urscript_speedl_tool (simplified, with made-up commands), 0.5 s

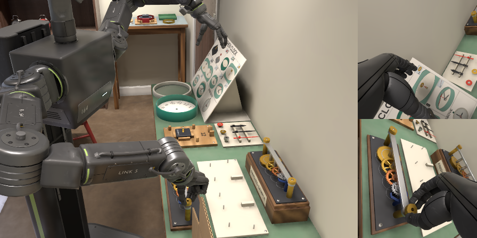R 21 608 678, -3 100 -6, 61 7 79, 14, tips 13 24 105, 20 51 105, 6 50 105, -8 34 50, -18 34 46. L 118 381 1277, 0 100 0, -95 0 32, 81, tips 13 10 103, 18 -89 104, 3 -90 105, -11 -90 102, -24 -88 86. Base. Camera 694, 0 48 88, 100 0 0

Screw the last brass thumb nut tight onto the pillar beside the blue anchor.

right: speedl(in_tool([-0.001, 0.000, 0.005, 0.01, 0.01, 0.14]), a=5)
right: rq_move(255)
right: set_thumb([0.001, 0.005, -0.001])
right: set_index([0.000, 0.000, 0.000])
right: set_middle([-0.002, -0.003, 0.000])
right: set_ring([0.000, 0.000, 0.000])
right: set_little([0.000, 0.000, 0.000])
left: speedl(in_tool([0.000, 0.000, 0.000, 0.00, 0.00, 0.00]), a=5)
left: rq_move(0)
left: set_thumb([0.000, 0.000, 0.000])
left: set_index([0.000, 0.000, 0.000])
left: set_middle([0.000, 0.000, 0.000])
left: set_ring([0.000, 0.000, 0.000])
left: set_little([0.000, 0.000, 0.000])
set_base([0.000, 0.000, 0.000])
